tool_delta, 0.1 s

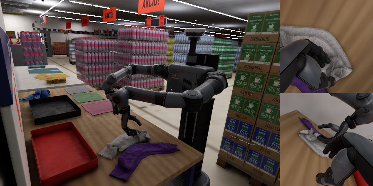R -131 446 1008, 16 94 -30, 43 -35 -83, 50, tips 17 13 123, 27 80 125, 6 80 125, -16 80 121. L 1 466 845, 79 57 22, 55 -82 16, 34, tips 17 -22 124, 26 -72 125, 6 -72 125, -15 -72 121. Base. Camera 537, 1 29 96, 100 -4 0

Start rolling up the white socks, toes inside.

R500500500500500500501t500500500i500500500m500500500r500500500 L500500500500500500501t500500500i500500500m500500500r500500500
